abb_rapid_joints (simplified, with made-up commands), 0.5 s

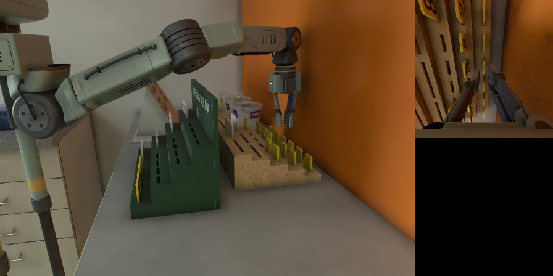R joints 15 114 -109 56 -60 88 -53, 870 135 113, 2 0 -100, 100 -1 2, 16. Torso joints 616. Base. Camera 504 -763 359, 13 95 -30, 99 -14 -4
MoveAbsJ [14.8,113.8,-109.5,55.6,-60.2,87.9,-53.2], v10, fine, tool0;
g_MoveTo 16.0;
Set_torso [616.3];
Set_base [0.0,0.0,0.0];

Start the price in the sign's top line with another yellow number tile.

MoveAbsJ [15.9,110.8,-110.1,58.9,-62.4,83.9,-51.5], v100, fine, tool0;
Set_base [0.0,0.2,0.0];
